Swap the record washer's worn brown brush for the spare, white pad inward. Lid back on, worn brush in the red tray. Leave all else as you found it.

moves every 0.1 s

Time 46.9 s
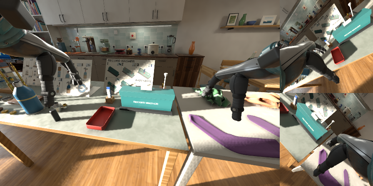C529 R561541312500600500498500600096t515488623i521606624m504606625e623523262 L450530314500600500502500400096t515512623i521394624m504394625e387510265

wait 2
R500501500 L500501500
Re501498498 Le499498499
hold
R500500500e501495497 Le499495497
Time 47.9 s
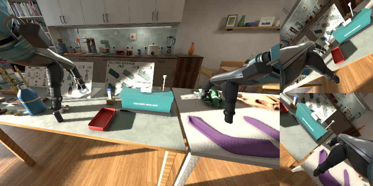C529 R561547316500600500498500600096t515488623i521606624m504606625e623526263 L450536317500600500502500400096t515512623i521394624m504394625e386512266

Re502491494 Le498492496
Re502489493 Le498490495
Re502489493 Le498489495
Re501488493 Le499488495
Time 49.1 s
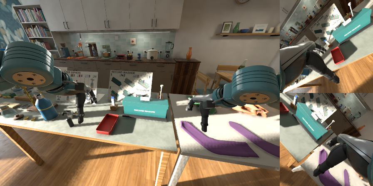C529 R561572329500600500498500600096t515488623i521606624m504606625e624535268 L450561330500600500502500400096t515512623i521394624m504394625e384522273

Re500484494 Le500485495
Re499485495 Le500486496
Re499485496 Le501486497
Re499485496 Le501486497
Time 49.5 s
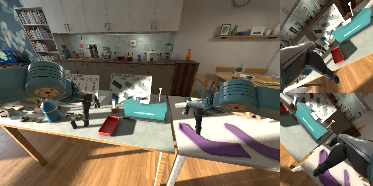C529 R560582333500600500498500600096t515488623i521606624m504606625e624538270 L450571335500600500502500400096t515512623i521394624m504394625e385526276

Re499486496 Le501487497
Re499485496 Le501486497
Re498484497 Le501485497
Re498485497 Le502486498
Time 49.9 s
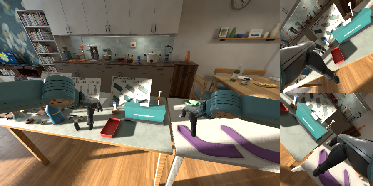C529 R560591337500600500498500600096t515488623i521606624m504606625e623541273 L449580339500600500502500400096t515512623i521394624m504394625e385529279

Re498485497 Le502486498
Re498484497 L500499500e502486498
Re497484498 Le502485498
R500500499e497485498 Le502486499
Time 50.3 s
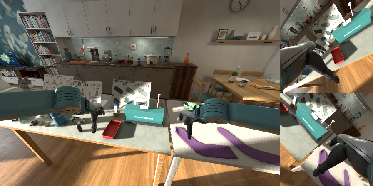C529 R560601341500600500498500600096t515488623i521606624m504606625e622544276 L449590343500600500502500400096t515512623i521394624m504394625e386533282

Re498487499 Le502489499
Re498489499 Le502491499
R500499500e498491499 Le502492499
Re498491499 Le502491499
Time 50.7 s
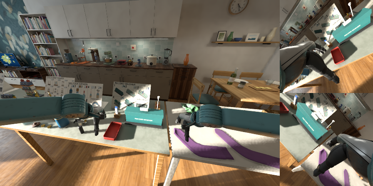C529 R560608343500600500498500600096t515488623i521606624m504606625e621547278 L449597345500600500502500400096t515512623i521394624m504394625e387536284

L500500499
R500499501e499494500 Le501494500
R500499501e499493500 Le501494500
Re499494500 L500497500e501495499
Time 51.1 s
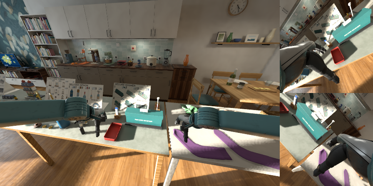C529 R560612344500600500498500600096t515488623i521606624m504606625e620547279 L449601346500600500501500400096t515512623i521394624m504394625e387537285

Re499497500 Le500498500
R500499500e500498499 Le500498500
hold
hold
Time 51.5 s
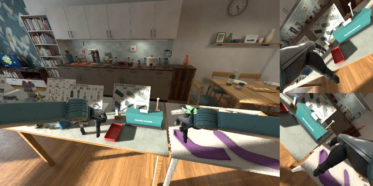C529 R560613345500600500498500600096t515488623i521606624m504606625e620548279 L449602347500600500502500400096t515512623i521394624m504394625e387538285

L500500500
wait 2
B501500500
B507501497
B518504493
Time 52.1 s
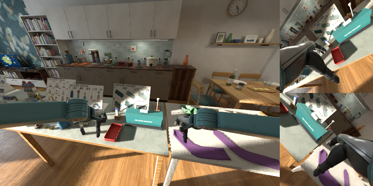C529 R560613345500600500498500600096t515488623i521606624m504606625e620548280 L449602347500600500502500400096t515512623i521394624m504394625e387538286

B530506488
B541508484
B550510480
B556511478
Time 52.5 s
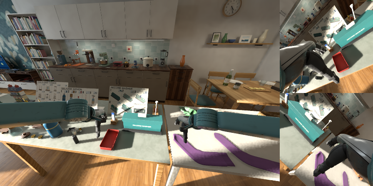C529 R560613345500600500498500600096t515488623i521606624m504606625e620548280 L449602347500600500502500400096t515512623i521394624m504394625e387538286

B560512476
B563512475
B563511475
B559511476
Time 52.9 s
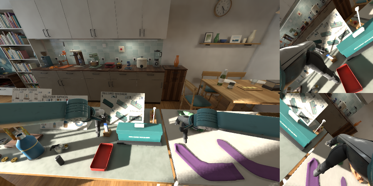C529 R560613345500600500498500600096t515488623i521606624m504606625e620548279 L449602347500600500502500400096t515512623i521394624m504394625e388538285

B554510478
B547509481
B538508485
B527506489
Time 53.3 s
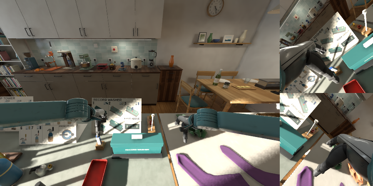C529 R560613345500600500498500600096t515488623i521606624m504606625e620548279 L449602346500600500502500400096t515512623i521394624m504394625e388538285

B515503494
hold
hold
hold
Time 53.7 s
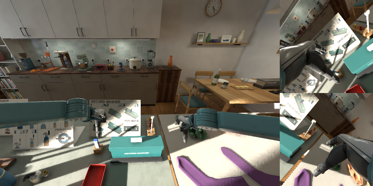C529 R560613345500600500498500600096t515488623i521606624m504606625e620548279 L449602347500600500502500400096t515512623i521394624m504394625e387538285

hold
hold
hold
hold
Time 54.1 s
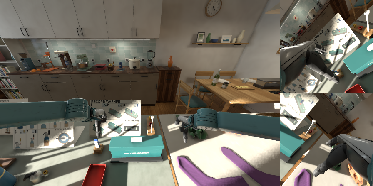C529 R560613345500600500498500600096t515488623i521606624m504606625e620548280 L449602347500600500502500400096t515512623i521394624m504394625e387538285

hold
Li499500500m500513500
Li497500500m500539491
Li495500500m501557468
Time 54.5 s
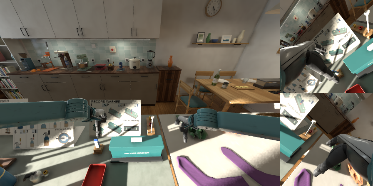C529 R560613345500600500498500600096t515488623i521606624m504606625e620548280 L449602347500600500502500400095t515512623i520394624m504409625e387538285

Li495500500m502547453
Lm502524459
hold
hold
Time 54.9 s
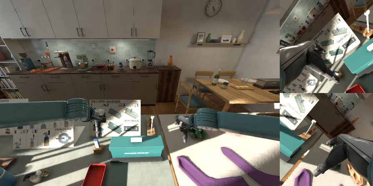C529 R560613345500600500498500600096t515488623i521606624m504606625e620548280 L449602347500600500502500400072t515512623i515395624m506456576e387538286

Lm500501498
hold
hold
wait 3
R492501500t500504501i500496501m500496500 L498503499500506500500t500496501i500510502
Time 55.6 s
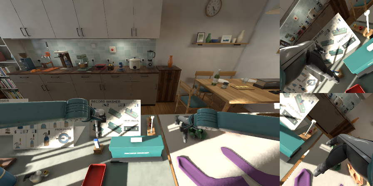C529 R560613345500600500499500600096t515488623i521606624m504606625e620548280 L449602347500600500501500400071t515512623i515395624m506457574e387538286

R481502500t500510501i500490501m500490500 L495507497500514500500t500490502i500515502
R467503501t500511501i500488501m500488500 L490513495500522500500t500489501i500516501
R456504502t500512500i500488500m500488500 L488516494500528500500t500487500i500512500
R445506502t500512500i500489500m500488500e460505535 L487517493500532500500t500490500i500511500
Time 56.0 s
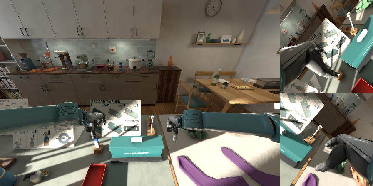C529 R545615346500600500498500600075t515501624i521591626m504593625e612550288 L445608344499600500467500406048t515498624i515413625m506457574e382541280

R438507501t500512500i500489500m500488500e450505537 L487517493500533500500t500489500i500512500
R436506501t500513500i500489500m500488500e447506533 L487517494500532499500t500488500i500512500
R437506502t500512500i500489500m500488500e447509527 L487516494500531499500t500489500i500510500
R440506501t500511500i500488500m500488500e446509522 L489515495500528500500t500490500i500505500
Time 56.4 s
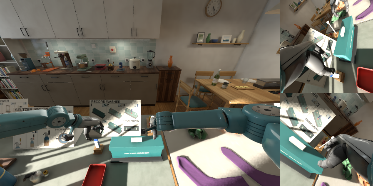C529 R518618347500600500499500600046t515516624i521577626m504578625e591553302 L440615342500600500429500430029t515486625i515427626m506457574e378543275

R443506501t500509500i500495500m500490500e447508517 L491512496501525500500t500491500i500503500
R452504501t500502500i500494500m500495500e454506511 L494509496500519500500t500495499i500508498m500500499
R463503501t500503500m500497500 L496506497500512500500t500501500i500501500m500499500
R475502500t500500499i500498500m500499500 L499503498500506500500t500498500
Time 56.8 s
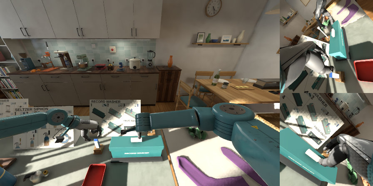C529 R500619347500600500499500600033t515522624i521570626m504570625e572555308 L438618341500600500414500448022t515480624i515431625m506456574e378547275

R485502500t501509498i500494498m500496499 Lt501489498i501508498m500500499
R493501500t500502500i500499500m500499500 L500500500t500499500i500499500m500500501
Rt500506499i500495499m500498499 Lt499500500
R500500500t499497501i500502501m500501500 Lt499504501m500500501
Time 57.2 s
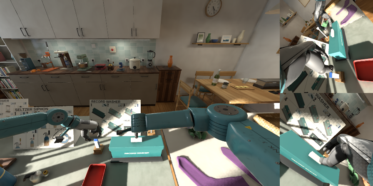C529 R497620347500600500499500600025t515527623i521567625m504568625e568556308 L437618341500600500414500449019t515477624i516430625m506456575e378547275

Rt500498500
Rt500497501
R500505500
R499511500
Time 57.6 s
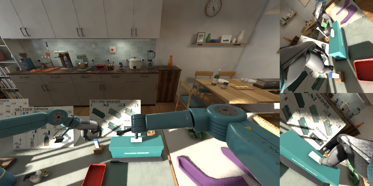C529 R497621347500600500498500600030t515524624i521569626m504569625e568557308 L438618341500600500414500449020t515478624i516429625m506456575e378547275

R499518500
R499522500
R499523499
R500519500e496508499
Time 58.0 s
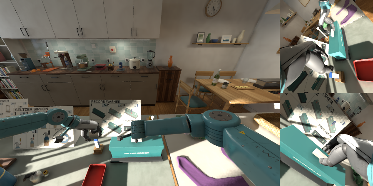C529 R496629347500600500498500600030t515524624i521569626m504569625e567562307 L438618341500600500414500449020t515478624i516429625m506456575e378547275

R500514500
R500509500
R500505500
R500502500
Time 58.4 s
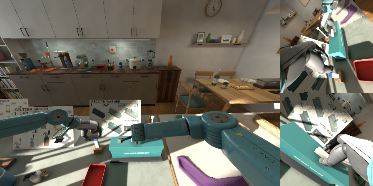C529 R496633347500600500498500600030t515524624i521569626m504569625e566564307 L438618341500600500414500449020t515478624i516429625m506456575e378547275

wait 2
Rt500502500i500498500m500499501
Rt500506500i500494500m500496501
hold
Rt500505500i500494500m500494500
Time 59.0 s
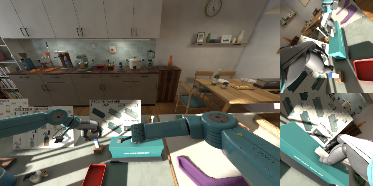C529 R496633347500600500498500600020t515529624i521564626m504565626e566564307 L438618341500600500414500449020t515478624i516429625m506456575e378547275

Rt500504500i500494500m500494500
Rt500504500i500494500m500494500
Rt500504500i500494500m500494500
Rt499500500i500499499m500494499
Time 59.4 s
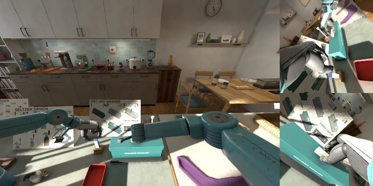C529 R496633347500600500498500600013t515531625i521559626m504559626e566564307 L438618340500600500414500449020t515478624i516429625m506456575e378547275

Rt500505498i500495498m500498498
Rt501512496i499492497m500497498
Rt502518494i499489496m500496497
R500494500
R500485500m500495498
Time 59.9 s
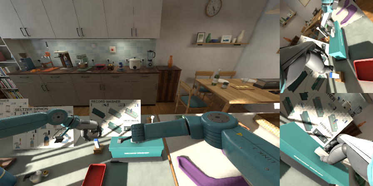C529 R496633347500600500498500600011t515532624i521558625m504559625e566563307 L438618340500600500414500449020t515478624i516429625m506456575e378547275

R500472500
R502462500
R517463501e521477501 L505500500500502500500
R535470502e534477498 L513500502500504500500
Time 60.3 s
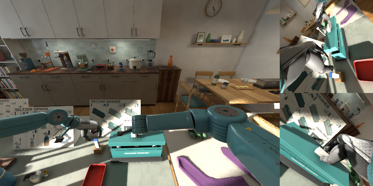C529 R499620347500600500498500600011t515532624i521558625m504559625e571556308 L438618341500600500413500450020t515478624i516429625m506456575e378547275

R551483502e548484492 L525499504500506500500
R560493501e555492485 L534498505500508500500
R565498502e557495479 L545498506500512500500
R565499502e556495474 L553499507500514500500
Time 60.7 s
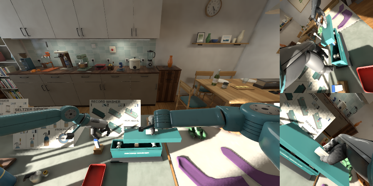C529 R523615348500600501498499600011t515532624i521558625m504559625e593552302 L452618342500600500408500461020t515478624i516429625m506456575e385547284

R564500501e551495471 L556501508500515500500
R564500501e546495468 L556502508500515500500
R560500501e542495466 L551508507501515500500
R555499501e534496468 L544513506501515500500
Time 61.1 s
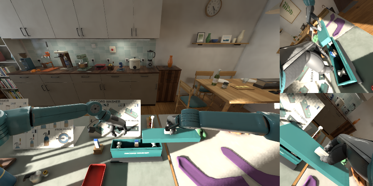C529 R546615348500600500498500600011t515532624i521558625m504559625e613550288 L472618345500600500402500479020t515478624i516429625m506456575e402550297

R544499501 L534516504500512500500
R534499501 L524514503500509500500
R522499501 L515510502501506499500
R513499501 L509507501501504499500
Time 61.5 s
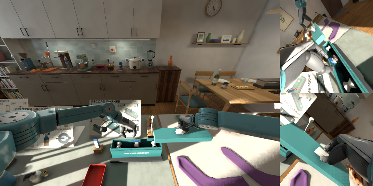C529 R565615348500600500498500600011t515532624i521558625m504559625e621549278 L486625347500600500400500497020t515478624i516429625m506456575e413556302

R506499500 L505504501500502500500
Rt501515495
R500500500
hold
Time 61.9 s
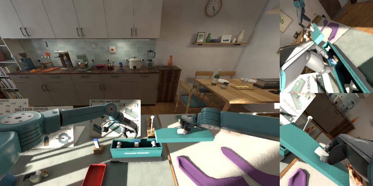C529 R566615348500600500498500600011t515532624i521558625m504559625e622549277 L488626347500600500400500499020t515478624i516429625m506456575e415557302

L500500500
L505504498
L511510496
L518518494
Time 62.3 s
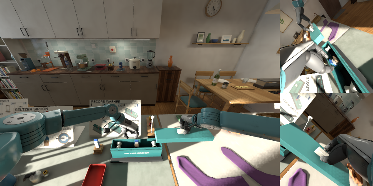C529 R566615348500600500498500600011t515532624i521558625m504559625e622549277 L490628346500600500400500499020t515478624i516429625m506456575e416559302

L522524494e519511504
L517527495e517512502
L508526497
L502521499
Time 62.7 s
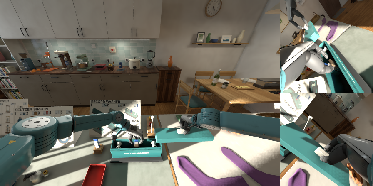C529 R566615348500600500498500600011t515532624i521558625m504559625e621549277 L496637344500600500400500499020t515478624i516429625m506456575e423564303

L500514500
L500507500
hold
hold
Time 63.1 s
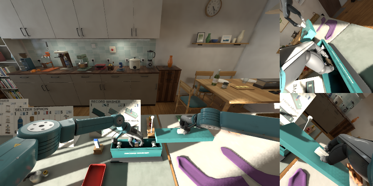C529 R566615348500600500498500600011t515532624i521558625m504559625e622549277 L496642344500600500400500499020t515478624i516429625m506456575e424567303

Lt500497500i499501500
Lt500494500i499504500
hold
Lt500495500i500505500
Lt500495500i500505500
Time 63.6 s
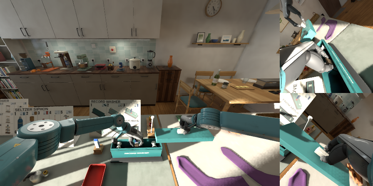C529 R566615348500600500498500600011t515532624i521558625m504559625e622549277 L496642344500600500400500499013t515472624i515433625m506457574e424567303

Li500505500
Lt500500499i500501500
Lt500495498i501506498m500500499
Lt501489497i502511497m500500497
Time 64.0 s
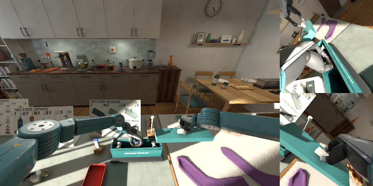C529 R566615348500600500498500600011t515532624i521558625m504559625e622549277 L496642344500600500400500499010t515471624i515435625m506456574e424567303

Lt501484495i502515495
L500499500m500500497
L500493500m500500497
L500484500i502514496m500500497
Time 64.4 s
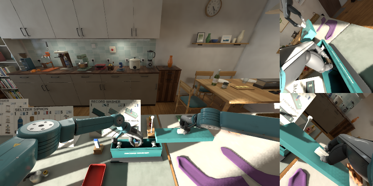C529 R566615348500600500498500600011t515532624i521558625m504559625e622549277 L496641344500600500400500499008t515469624i515436625m506456571e423566303

L500473500m500500497
L500463500m500500497e491475503
L500456500e491471503
L499454500i503515495m500500497e491471501
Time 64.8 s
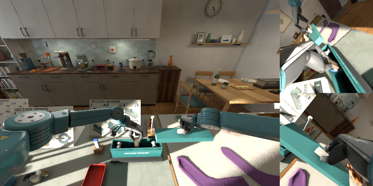C529 R566615348500600500498500600011t515532624i521558625m504559625e622549277 L497627344500600500400500498008t515469624i515436625m507456567e420557304

L498454499e492473500
L496455497498500500500t502486496m500500497e490475498
L480473489493500500500e481487494
L462496478488501500500e470500488
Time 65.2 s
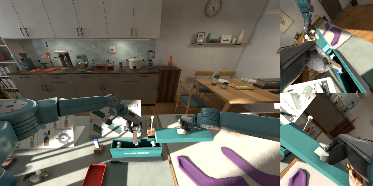C529 R566615348500600500498500600011t515532624i521558625m504559625e621549277 L493610342500600497400500498008t515470624i516436625m507456564e414547303

L450514472485501499500m500499499e463511483
L446522470484500499500e464516481
L446525469483500500500e468518480
L447525469483501500500e472517479
